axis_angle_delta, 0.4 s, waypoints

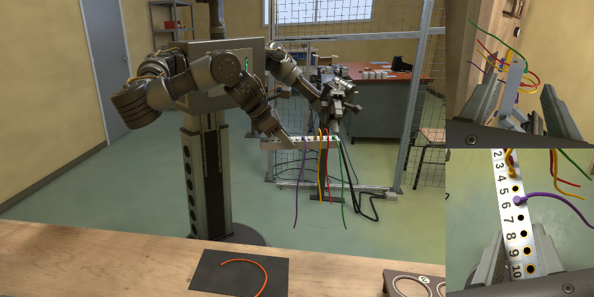R 553 -89 186, 23 59 -77, 82 -54 -17, 30. L 561 106 203, 68 -69 -23, 21 -12 97, 50. Camera 1152 -674 494, -80 48 -36, 54 84 -5

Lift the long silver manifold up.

right position: 2.5 7.2 0.7; rotation: 0.61 0.50 0.61 5.1; gripper: 0.0
left position: -0.1 0.0 0.0; rotation: -0.24 -0.69 -0.68 0.1
